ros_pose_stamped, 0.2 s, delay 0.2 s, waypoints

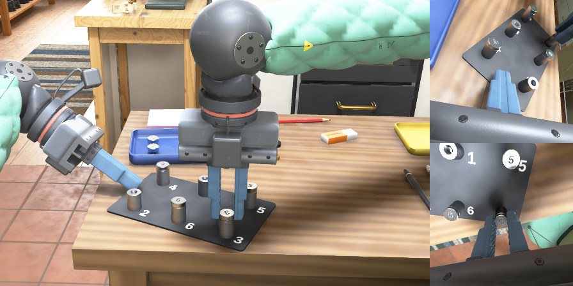R 638 -153 863, 0 0 -100, -74 -67 0, 17. L 804 -128 838, -66 -48 -58, -71 64 28, 0. Camera 234 258 1227, 65 -62 -43, -69 -73 1
right_pose: {position: {x: 0.6381, y: -0.1532, z: 0.8628}, orientation: {x: 0.914, y: -0.406, z: -0.001, w: 0.001}}
right_gripper: {position: 0.0170}
left_pose: {position: {x: 0.8035, y: -0.1279, z: 0.8383}, orientation: {x: 0.418, y: -0.785, z: 0.063, w: 0.453}}
left_gripper: {position: 0.0000}

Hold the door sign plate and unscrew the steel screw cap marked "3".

right_pose: {position: {x: 0.6377, y: -0.1526, z: 0.8622}, orientation: {x: 0.987, y: -0.160, z: -0.002, w: 0.002}}
right_gripper: {position: 0.0000}
left_pose: {position: {x: 0.8031, y: -0.1281, z: 0.8343}, orientation: {x: 0.414, y: -0.790, z: 0.064, w: 0.449}}
